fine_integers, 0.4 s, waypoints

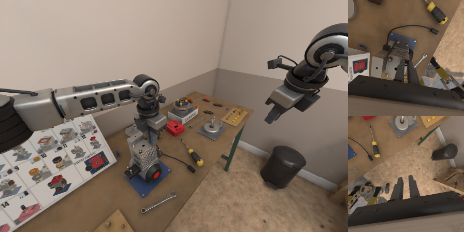R 410 -362 317, 28 -11 -95, 32 -93 20, 15. L 492 9 197, 0 0 -100, -74 -68 0, 9. Base. Camera 128 -14 544, 82 -13 -55, -16 -99 0
40978,-36177,31708,29115,5220,3897,1524,49158,923,19730,28732,-12636,12,922,0,0,0

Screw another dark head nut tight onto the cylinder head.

40966,-36190,31693,29115,5220,3894,1524,49055,936,19835,29803,-9844,19,1922,-2,6,2
